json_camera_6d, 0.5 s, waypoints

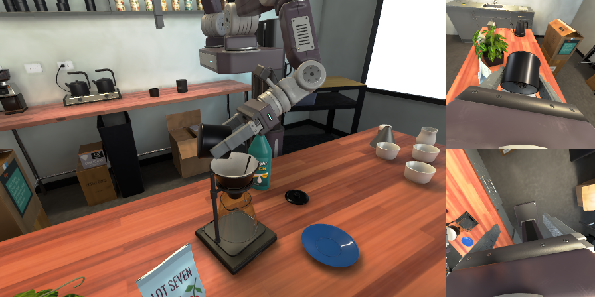R -248 -486 892, 5 90 44, -29 -41 86, 110. L -22 -7 521, -81 58 0, -22 -31 93, 79. Camera 1336, -5 -90 -44
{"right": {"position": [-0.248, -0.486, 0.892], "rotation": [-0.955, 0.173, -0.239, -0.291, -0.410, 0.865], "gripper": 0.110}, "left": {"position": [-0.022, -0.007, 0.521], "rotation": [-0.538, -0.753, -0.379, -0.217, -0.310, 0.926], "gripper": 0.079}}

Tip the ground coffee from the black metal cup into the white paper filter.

{"right": {"position": [-0.248, -0.486, 0.892], "rotation": [-0.955, 0.173, -0.240, -0.291, -0.409, 0.865], "gripper": 0.110}, "left": {"position": [-0.007, -0.012, 0.520], "rotation": [-0.282, -0.879, -0.384, -0.297, -0.300, 0.907], "gripper": 0.069}}
